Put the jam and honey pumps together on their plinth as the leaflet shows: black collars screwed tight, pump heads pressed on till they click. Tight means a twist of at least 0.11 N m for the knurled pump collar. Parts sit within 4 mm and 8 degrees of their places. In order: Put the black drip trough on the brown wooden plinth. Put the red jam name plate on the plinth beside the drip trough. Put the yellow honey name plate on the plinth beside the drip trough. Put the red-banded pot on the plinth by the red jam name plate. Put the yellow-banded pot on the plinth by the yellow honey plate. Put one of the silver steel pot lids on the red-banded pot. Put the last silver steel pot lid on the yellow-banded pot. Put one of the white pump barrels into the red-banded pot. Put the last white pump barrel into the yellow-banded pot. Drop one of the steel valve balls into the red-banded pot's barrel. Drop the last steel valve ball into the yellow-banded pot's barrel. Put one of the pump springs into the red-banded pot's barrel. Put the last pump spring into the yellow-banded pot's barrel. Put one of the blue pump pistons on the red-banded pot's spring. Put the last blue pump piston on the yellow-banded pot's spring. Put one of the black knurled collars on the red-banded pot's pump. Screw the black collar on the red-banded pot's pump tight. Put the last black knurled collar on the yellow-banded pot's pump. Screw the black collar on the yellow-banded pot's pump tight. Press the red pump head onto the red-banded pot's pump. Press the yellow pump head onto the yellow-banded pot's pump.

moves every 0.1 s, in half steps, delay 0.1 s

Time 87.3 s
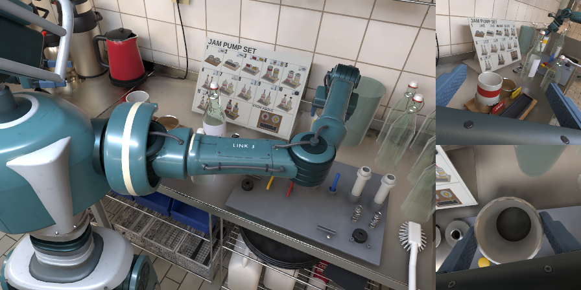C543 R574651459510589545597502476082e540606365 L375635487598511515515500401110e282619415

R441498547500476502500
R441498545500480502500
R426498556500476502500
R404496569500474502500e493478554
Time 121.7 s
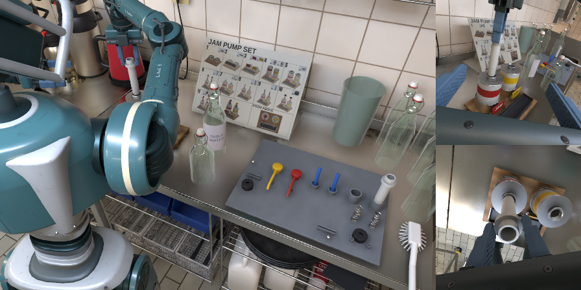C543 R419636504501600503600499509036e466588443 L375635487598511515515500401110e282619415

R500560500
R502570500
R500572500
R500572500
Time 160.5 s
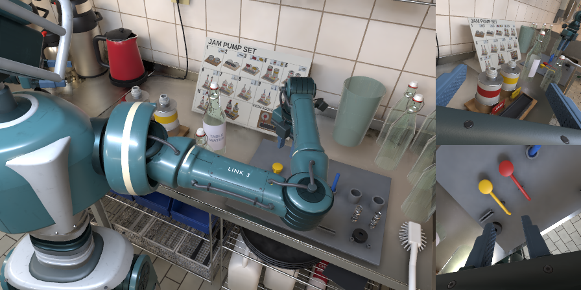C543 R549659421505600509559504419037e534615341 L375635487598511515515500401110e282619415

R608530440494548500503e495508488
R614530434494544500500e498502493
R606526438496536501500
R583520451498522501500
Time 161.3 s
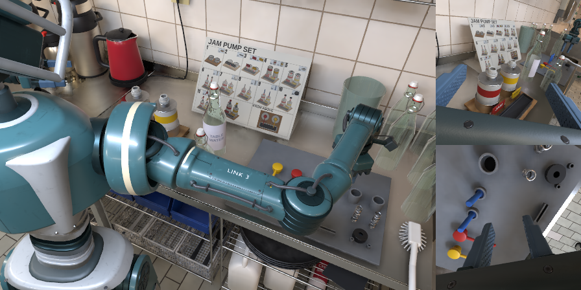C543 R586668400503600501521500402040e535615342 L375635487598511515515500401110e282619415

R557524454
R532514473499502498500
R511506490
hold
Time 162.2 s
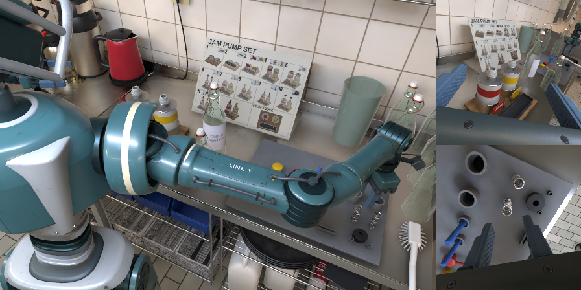C543 R596672393503600500518500402040e535614344 L375635487598511515515500401110e282619415

R503544503
R503552503
R501550502e503508511
R500544500
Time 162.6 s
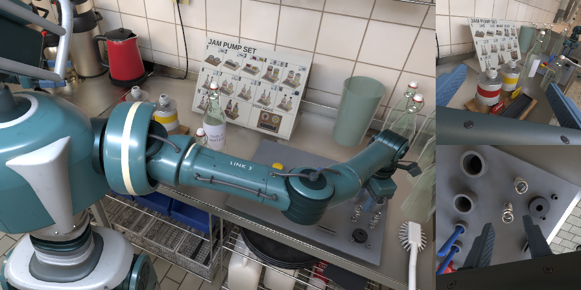C543 R596680393503600500518500402040e536614345 L375635487598511515515500401110e282619415

R500536500
R500520500
R500508500
hold
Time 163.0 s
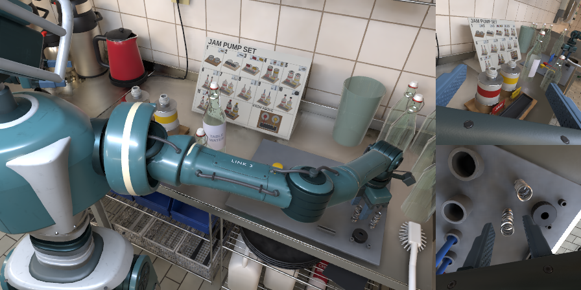C543 R596687393503600500518500402040e536615347 L375635487598511515515500401110e282619415

R500500500500500500460
hold
hold
hold
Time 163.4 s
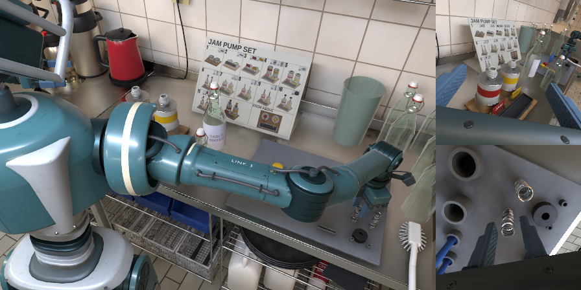C543 R596687393503600500518500402023e536615347 L375635487598511515515500401110e282619415

hold
hold
hold
hold
R500468500
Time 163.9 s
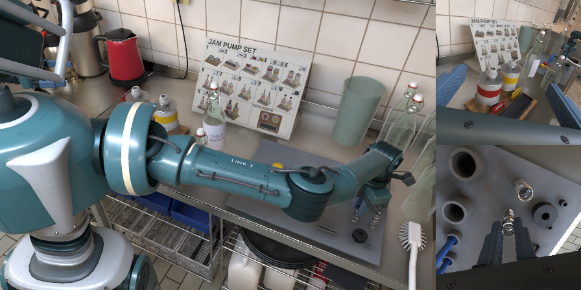C543 R596687393503600500518500402016e536615347 L375635487598511515515500401110e282619415

R497434503
R488410514500496500500e496498484
R474404529500488500500e497500489
R448422559502478500500e499498496
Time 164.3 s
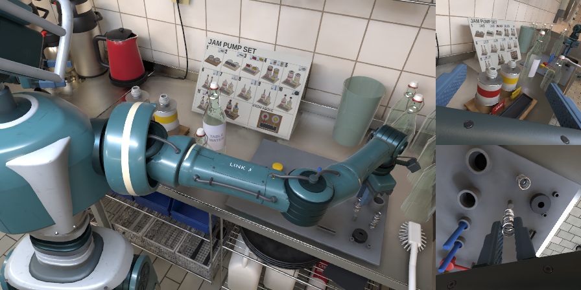C543 R594671396503600501521500402016e535614344 L375635487598511515515500401110e282619415

R424446588501470502500e500496506
R410462603503466503500
R407468607503466503500
R405472606503466503500
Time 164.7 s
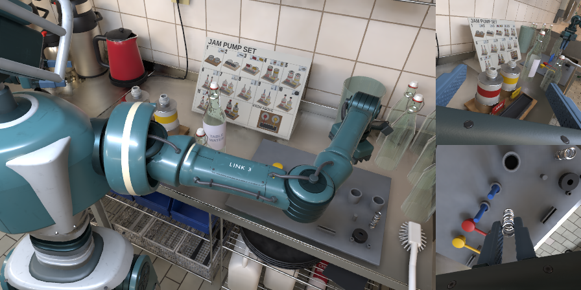C543 R576661415502600503543502410016e537613347 L375635487598511515515500401110e282619415

R405472608501468502500
R407472607501470502500
R409472607501470502500
R412472604501472502500
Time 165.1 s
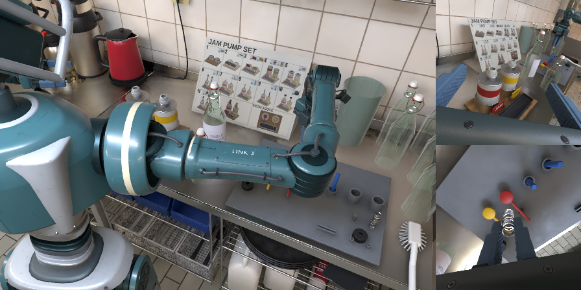C543 R556656437500600504562503422016e539608361 L375635487598511515515500401110e282619415

R416474598500476500500
R433480578500482500500
R450484560502486500500
R453486556501486502500
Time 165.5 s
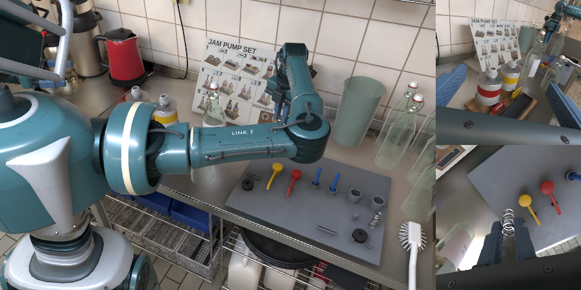C543 R541651454500600504573503431016e539603375 L375635487598511515515500401110e282619415

R440484567500484502500e487472567
R421480583500480500500
R405474592500476500500
R395476591500474500500
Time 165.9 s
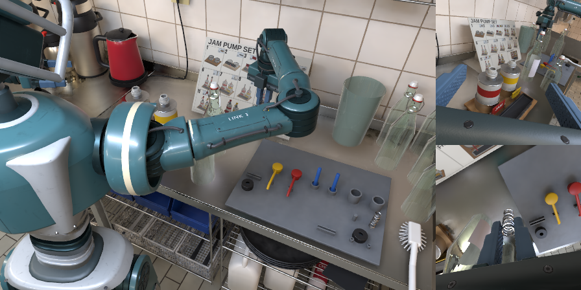C543 R525648470498600503582503443016e535597392 L375635487598511515515500401110e282619415

R392478586500474500500
R391482574502474500500
R396484561502476500500e454480569
R419490542502482500500e462484552
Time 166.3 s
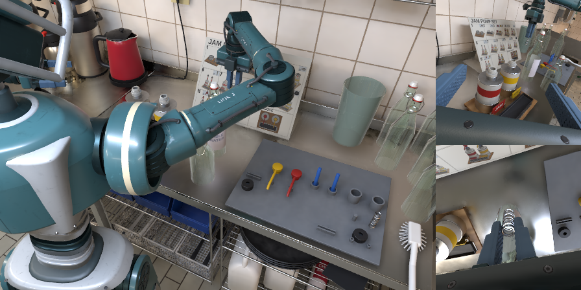C543 R502644485498600503591503459016e525593411 L375635487598511515515500401110e282619415

R439492528502488500500e470488538
R429494528502486500500
R405492534500480498500
R381492538500476498500
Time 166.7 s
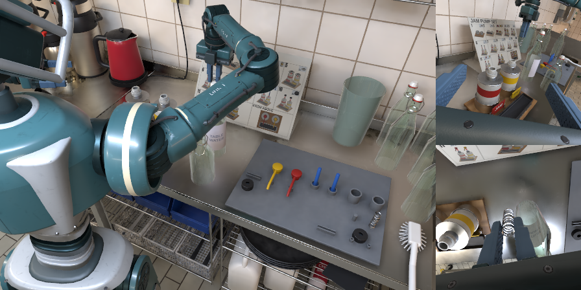C543 R485642492498600503595503470016e517591420 L375635487598511515515500401110e282619415

R369492539500474498500
R364494534500474498500
R363496529500474498500
R364498526500474498500
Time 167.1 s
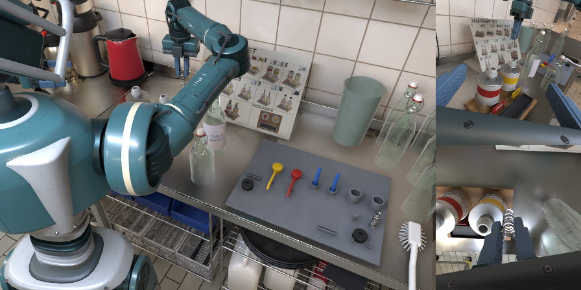C543 R457641498499600502599501488016e500589434 L375635487598511515515500401110e282619415

R364500524500474498500
R369504521500478498500
R380508517500480498500
R402512514502486500500
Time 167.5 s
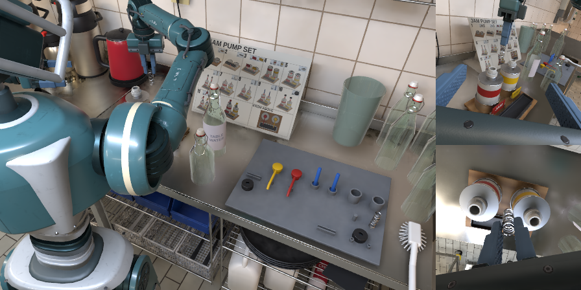C543 R430642502501600501600499505016e477590442 L375635487598511515515500401110e282619415

R425516512502492500500
R459510508
R487504503500498500500
hold
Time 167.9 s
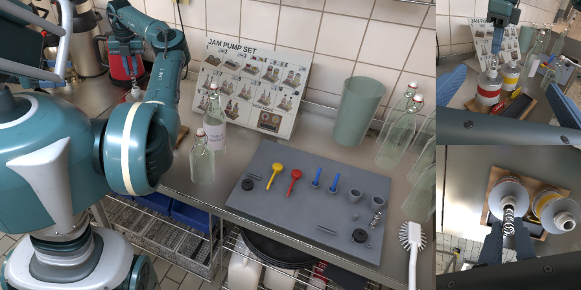C543 R419644504501600502600499509016e467592444 L375635487598511515515500401110e282619415

hold
hold
hold
R500510502
R500520502500500498500
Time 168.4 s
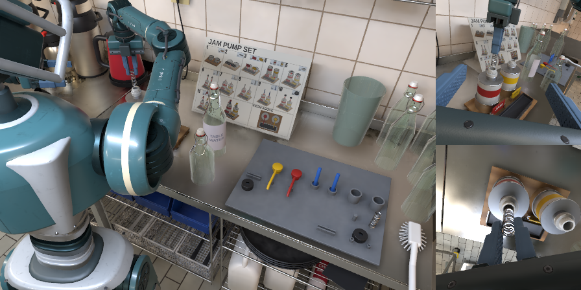C543 R419645504501600502600499509016e467592444 L375635487598511515515500401110e282619415

R500522502
R500516500
R500508500
hold
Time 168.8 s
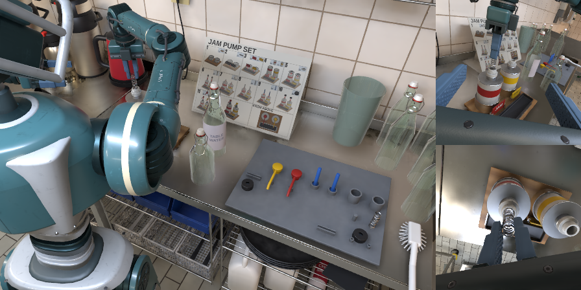C543 R419648504501600502600498509016e467594444 L375635487598511515515500401110e282619415

hold
hold
R500520500
R500538500
R502548500e501514502
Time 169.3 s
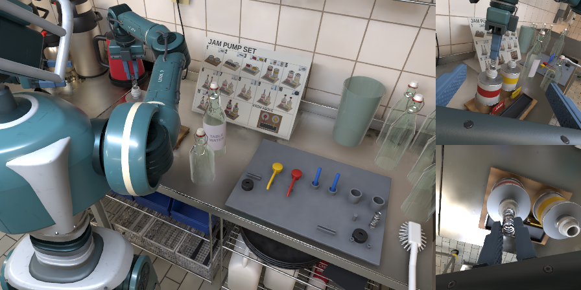C543 R419651504501600502600498510016e467596445 L375635487598511515515500401110e282619415

R502542500e501512502
R500526500
R500512500
hold
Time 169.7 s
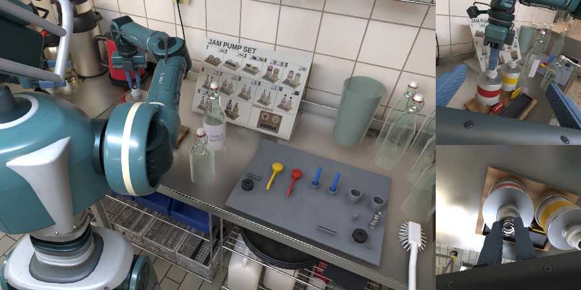C543 R419658504501600502600499510016e467598445 L375635487598511515515500401110e282619415

hold
R500498500500502500514
hold
hold
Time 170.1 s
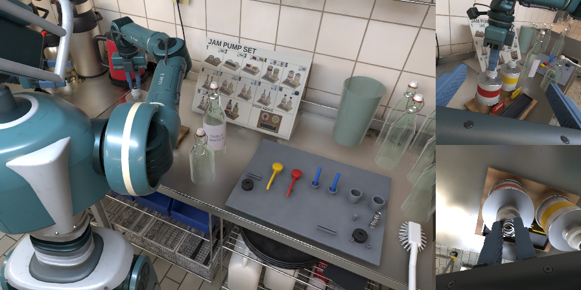C543 R419658504501600502600499509021e467598445 L375635487598511515515500401110e282619415

hold
hold
hold
R500470498
R504438493
